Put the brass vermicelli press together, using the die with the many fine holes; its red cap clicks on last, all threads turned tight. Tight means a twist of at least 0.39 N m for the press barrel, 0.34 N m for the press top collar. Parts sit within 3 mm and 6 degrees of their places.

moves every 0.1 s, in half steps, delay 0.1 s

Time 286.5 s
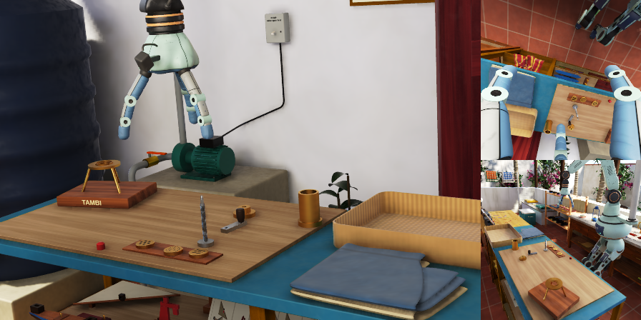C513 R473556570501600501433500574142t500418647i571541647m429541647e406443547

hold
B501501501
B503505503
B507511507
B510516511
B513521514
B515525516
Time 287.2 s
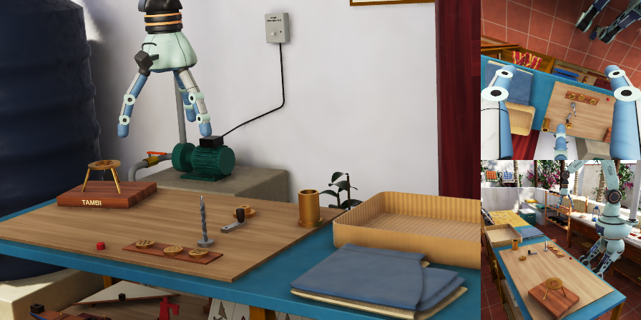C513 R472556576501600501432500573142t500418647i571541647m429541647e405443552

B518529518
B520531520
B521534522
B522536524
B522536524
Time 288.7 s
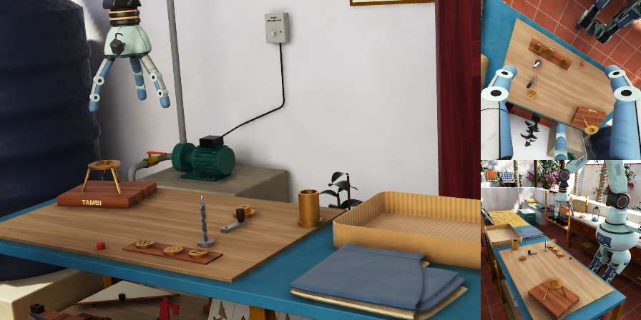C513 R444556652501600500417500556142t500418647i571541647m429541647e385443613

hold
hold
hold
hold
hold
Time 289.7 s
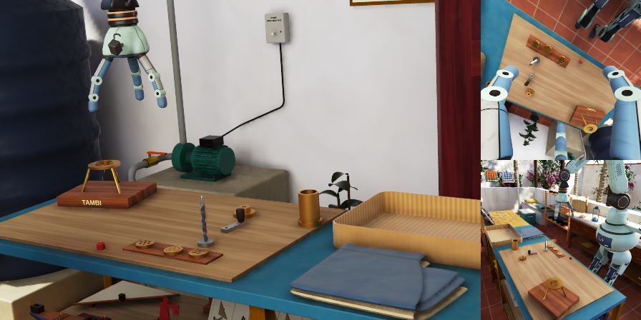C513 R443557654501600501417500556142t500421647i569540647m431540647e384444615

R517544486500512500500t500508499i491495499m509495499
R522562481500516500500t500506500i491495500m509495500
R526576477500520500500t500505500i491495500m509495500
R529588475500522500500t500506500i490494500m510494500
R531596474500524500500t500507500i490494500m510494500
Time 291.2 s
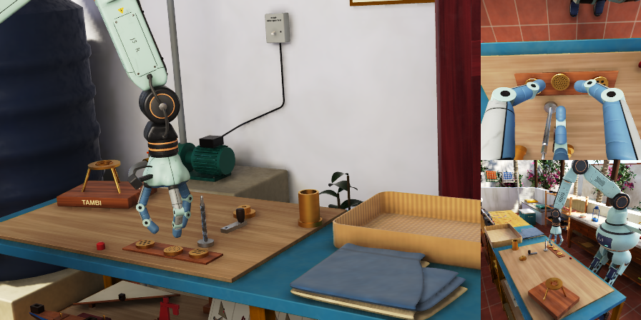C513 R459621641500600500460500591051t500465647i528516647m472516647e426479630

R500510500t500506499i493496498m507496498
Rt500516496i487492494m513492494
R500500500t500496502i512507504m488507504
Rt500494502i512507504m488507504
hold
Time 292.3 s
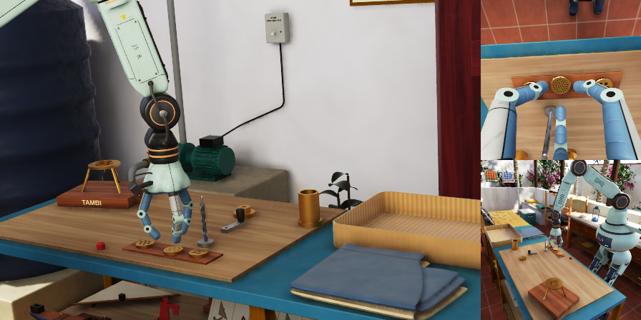C513 R459624641500600500461500592047t500469646i527515647m473515646e427481631

R499530498
R500528500
R500520500
R500514500
R500510500
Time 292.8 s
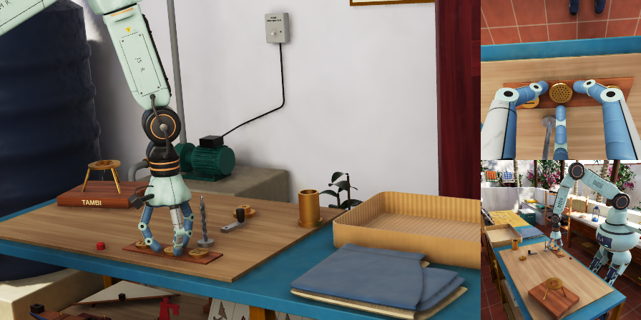C513 R459631641500600500461500592047t500469646i527516647m473516646e430487632

R500506500
hold
hold
R500502500t500505500i496498500m504498500
R500500500
Ri496498500
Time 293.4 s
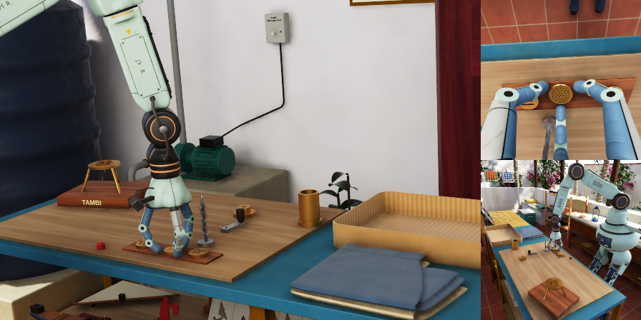C513 R459631641500600500461500592046t500470646i527515646m473515646e430487632

Rt500505500i496498500m504498500
Ri496498500
Rt500502500i496498500m503498500
Rt500502499i498499499
Rt500506498i493496497m507496497
R500500500t500510496i489493495m511493495
R500492500i488493494m512493494
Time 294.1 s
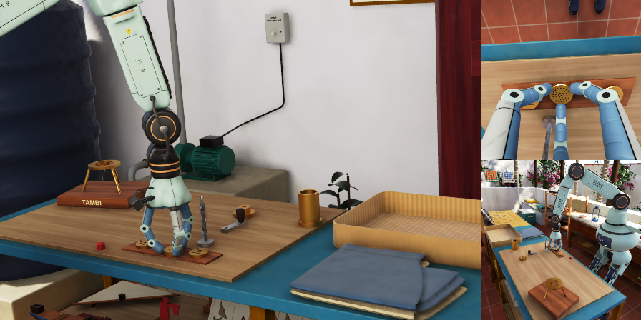C513 R459631641500600500461500592034t500475647i522513646m478513646e430487632

R498480501i489493495
R497464506500496500500m511494495
R494452517500492500500t500507497i491495496m509495496
R482444537500488500500t500504498i495497498m505497498
R470442558500486500500
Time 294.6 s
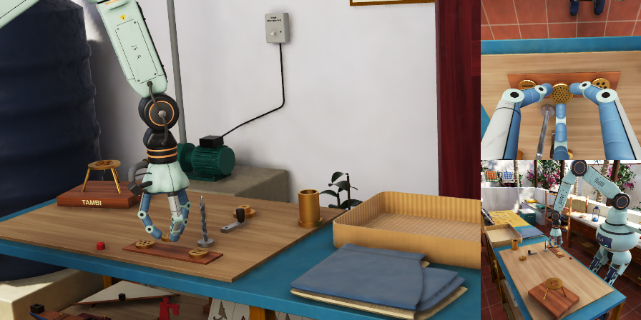C513 R458623644500600500458500591032t500476646i521512646m479512646e427481632

R464446575500484500500
R460454584498484501500
R458462589498484501500
R457466592501484502500
R456470593503484501500
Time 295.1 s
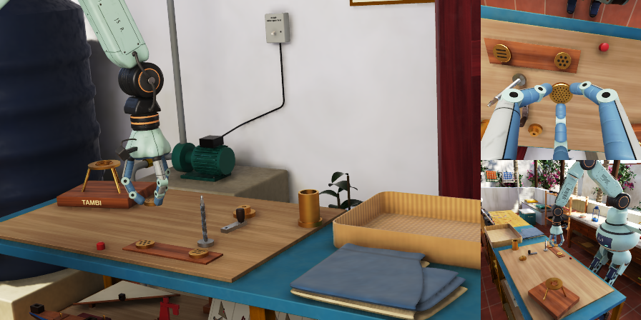C513 R447610665501600499445501583033t500476646i522512646m479512646e413472639

R456474593502484499500
R454478594500484500500
R455480596501484502500
R455482596501482502500
R456482593501482502500
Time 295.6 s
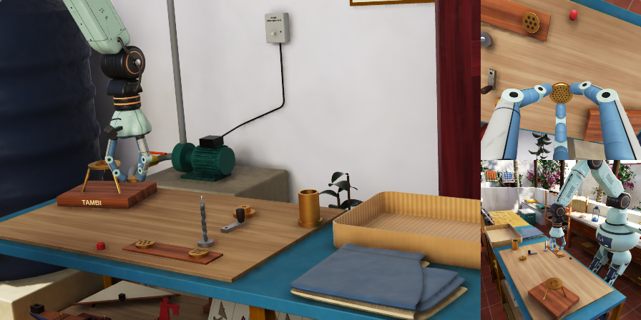C513 R434603691500600500432501574033t500476646i522512646m479512646e402471649

R455484596500484500500
R455486596500484500500
R456490598503484501500
R456490598503484501500
R456492598500484500500
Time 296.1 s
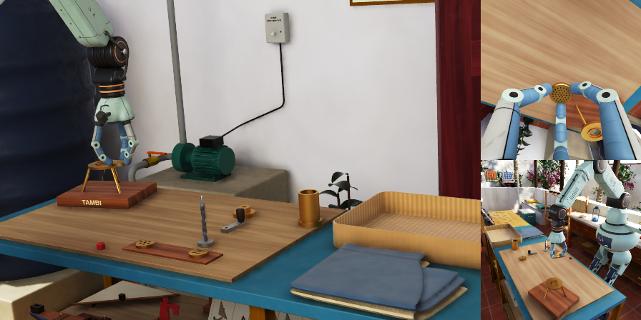C513 R422599718500600500422500562033t500476646i522512646m479512646e394477659

R457494597500484500500
R457498597503482501500
R458502598503482501500
R462508592502484499500
R466512587502486499500
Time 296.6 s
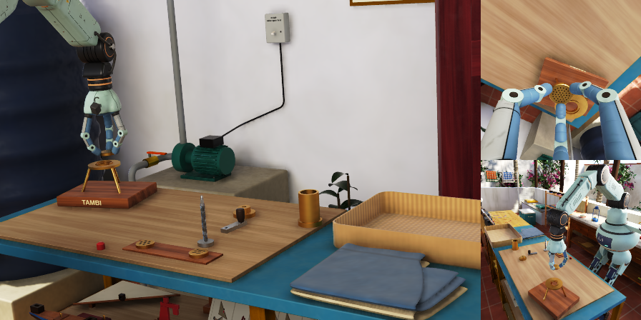C513 R410599744500600499413500549033t500476646i522512646m479512646e387491671

R474516574501488502500
R483522555501492502500
R493520533502494499500
R498514517
R500506509
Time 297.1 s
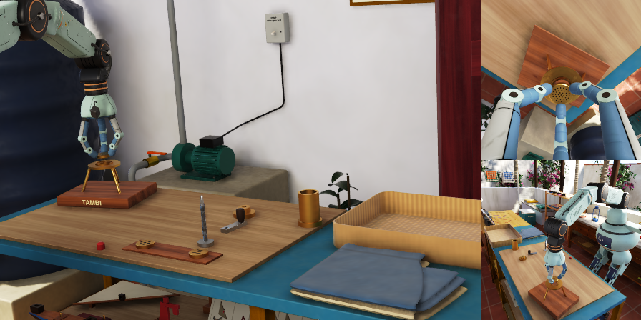C513 R405603759500600499409500541033t500476646i522512646m479512646e383512680

hold
hold
R502500499
hold
hold
hold
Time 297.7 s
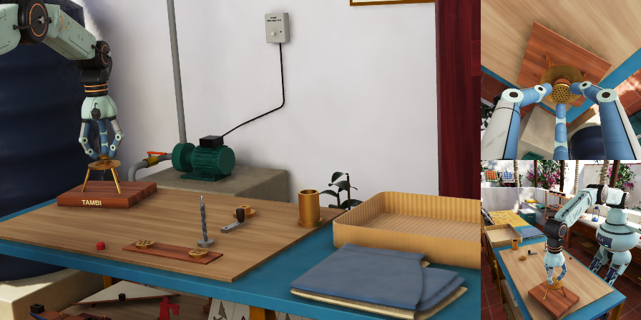C513 R405604760500600500409500541033t500476646i522512646m479512646e383515680

R498506496
R497512495
R497514495
R498512496
R500506500
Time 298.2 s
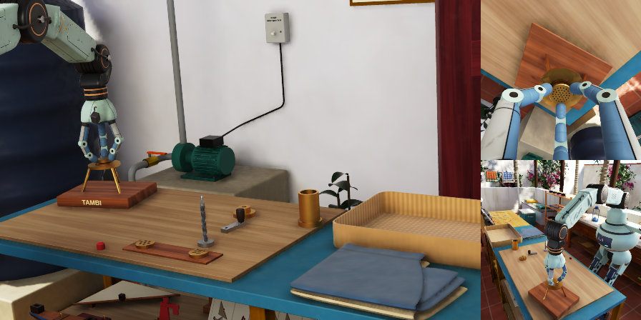C513 R404607759500600500409500541033t500476646i522512646m479512646e383514680

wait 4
R500500500t500502499i497498499m502498499
Rt500499500i499500500m501500500
Rt500498500i502501500m498501500
Rt500497500i503502500m498502500
Rt500498500
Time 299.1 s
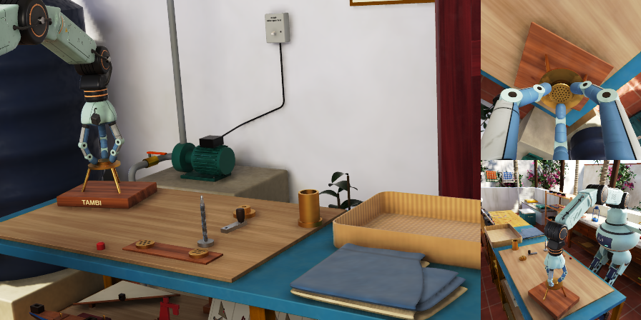C513 R404607759500600500409500541036t500474646i523513646m477513646e383515680

Rt500498500m498501500
Rt500498500i501501500
Ri501501500
R500494500
R500486500m499501500
R500474500
R500460500
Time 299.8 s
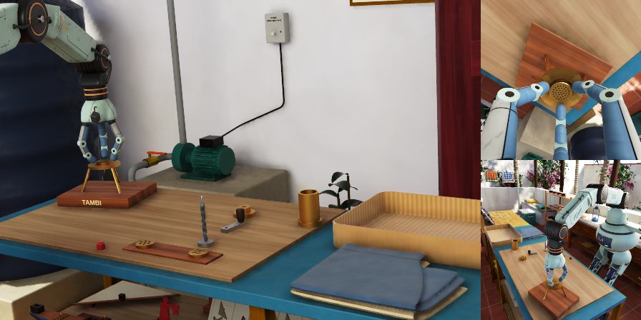C513 R404606759500600500409500541042t500470646i525515646m475514646e383514680

R500456500
R499466498
R500482500
hold
hold
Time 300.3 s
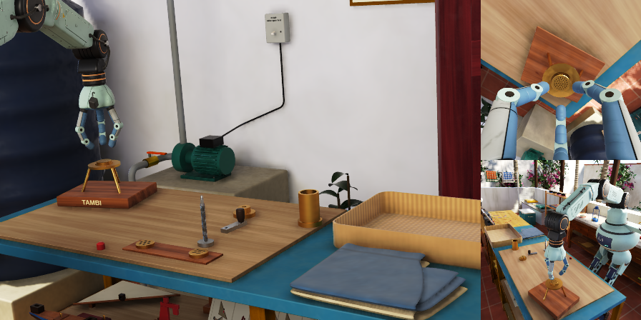C513 R404597759500600500409500541043t500470646i526515646m474515646e383508679

hold
hold
hold
R500494496500498500500t500493500i506504500m494504500
R502486492500496500500
R513478482500492500500
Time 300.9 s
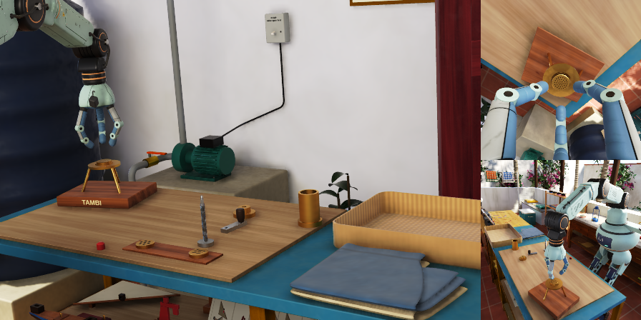C513 R404596759500600500408500540046t500469646i527515646m473516646e383507679

R525478470500490500500
R542478461501486502500
R559484454500482500500i501500500
R574492448500480500500
R583500443500480500500
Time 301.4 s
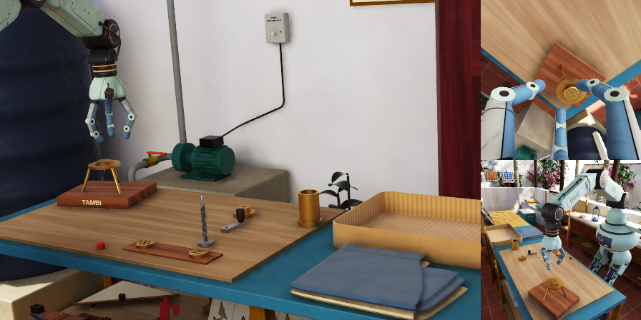C513 R413591750500600500404500529057t500464646i532519646m468519646e388496673

R587504443498478501500
R588508444498478501500
R586510445500478500500
R588512444500478500500
R587514447500478500500
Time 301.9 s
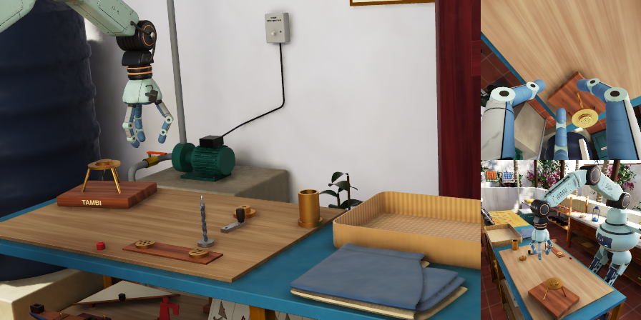C513 R439593733500600500400500507058t500464646i532518646m468519646e400492666

R587518450500478500500
R587518450499478498500
R588520449499478498500
R589522451500478500500
R588526452500478500500
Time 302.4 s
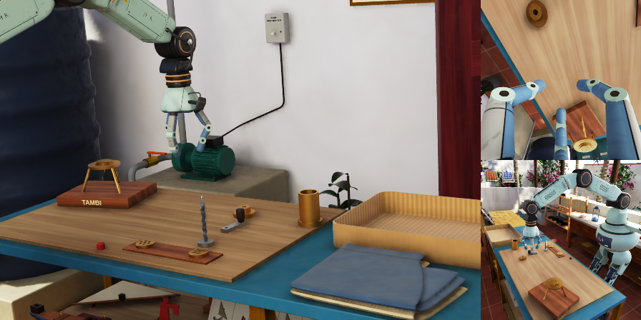C513 R464597719500600500401500486058t500464646i532518646m468519646e412496660

R581526457500480500500
R572526465500482500500
R557526475501486497500
R545526482501488497500
R527520492500492500500
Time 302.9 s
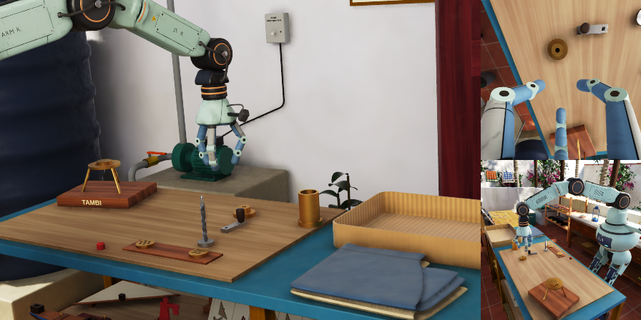C513 R483605709500600500405500469058t500464646i532518646m468519646e423509655

R515516498500496500500
R505508502
hold
hold
hold
R500500500 B500497500
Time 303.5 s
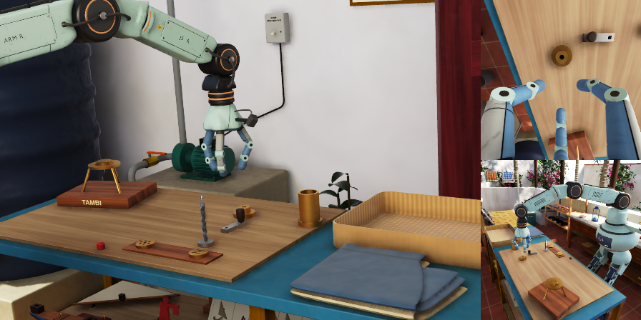C513 R486607709500600500406500466058t500464646i532518646m468519646e426515654

B500493500
B500487500
B500482500
B499478500
B499474500
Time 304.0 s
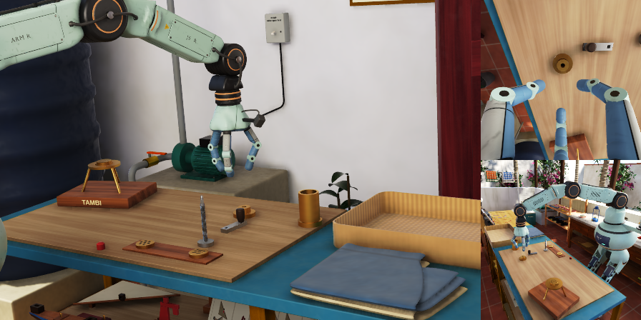C513 R491607705500600500406500466058t500464646i532518646m468519646e430515652

B499471499
B500467499
B500465500
B500465500
B499464500
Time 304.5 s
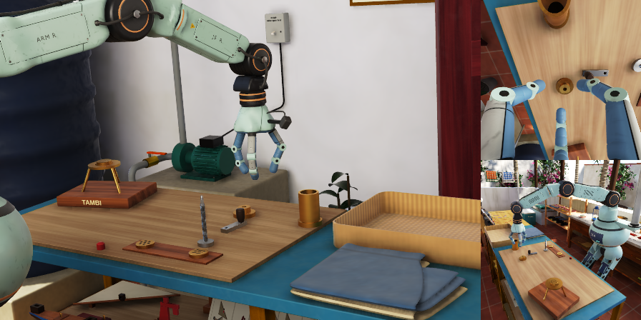C513 R504607696500600500406500467058t500464646i532518646m468519646e443515642

B499464500
B499465500
B500467499
B500469499
B499472500
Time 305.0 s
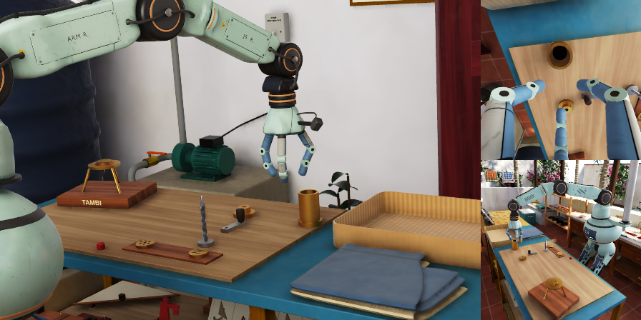C513 R521607684500600500406500467058t500464646i532518646m468519646e459515631

B499477500
B500481500
B500485500
B500490500
B500495500
